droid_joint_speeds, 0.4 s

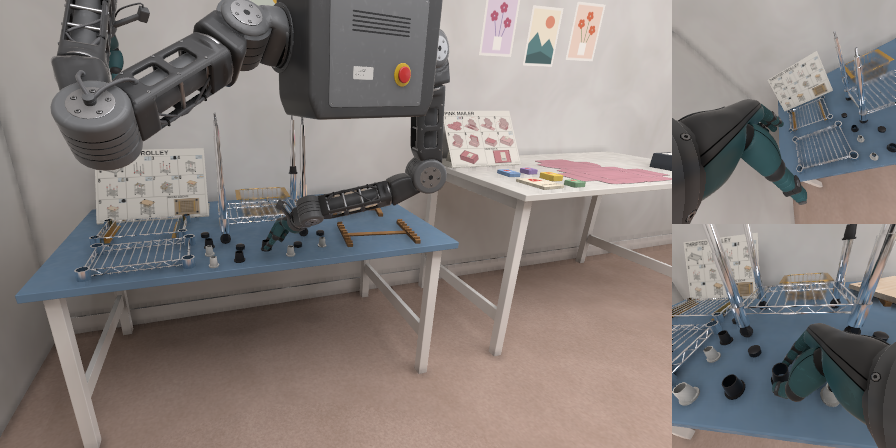R joints -6 10 -63 89 -50 -51 124, 322 96 42, 26 55 -79, 91 -42 1, 12, tips 15 27 124, 15 65 125, 7 43 64, -10 42 57. L joints -39 49 76 142 81 -94 11, 295 458 500, 0 0 -100, -100 0 0, 96, tips 15 12 123, 21 -106 124, 4 -106 125, -13 -107 122. Torso joints 365. Base. Camera -744 535 529, 78 -52 -34, -55 -84 2

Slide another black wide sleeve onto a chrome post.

[0.22, 0.23, 0.01, 0.73, 0.73, -0.28, -0.77, 1.00, 0.000, 0.000, 0.000, 0.000, 0.000, 0.000, 0.000, 0.003, -0.001, 0.000, 0.000, 0.000, 0.00, 0.00, 0.00, 0.00, 0.00, 0.00, 0.00, 0.00, 0.000, 0.000, 0.000, 0.000, 0.000, 0.000, 0.000, 0.000, 0.000, 0.000, 0.000, 0.000, 0.001, 0.000, 0.000, 0.000]
